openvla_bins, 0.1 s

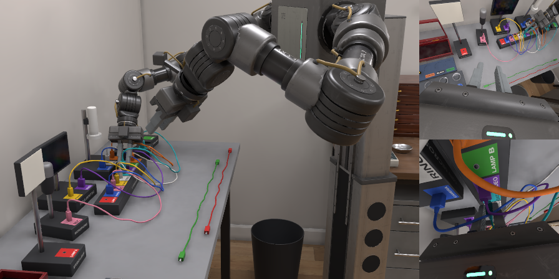R -288 76 1578, -3 96 -29, 100 1 -8, 17. L -113 -30 1021, -54 55 64, 62 -25 74, 27. Base. Camera 625, -2 -95 -31

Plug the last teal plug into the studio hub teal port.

128 130 128 128 128 128 0 128 128 128 128 128 128 62 128 128 128
